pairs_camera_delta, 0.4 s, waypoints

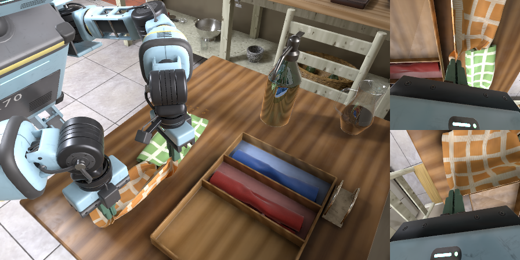R -183 172 613, 0 71 70, 66 -53 54, 1. L -51 61 723, 1 70 71, -61 -56 56, 2. Base. Camera 1446, 0 -71 -71

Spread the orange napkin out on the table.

R: position x=-5 y=-25 z=-18 rotation rx=-0.1 ry=+0.3 rz=+0.4 grip=-1 | L: position x=-10 y=-28 z=-14 rotation rx=+0.0 ry=+9.7 rz=+9.7 grip=+3 | base forward=+0 left=+0 turn_left=+0.0
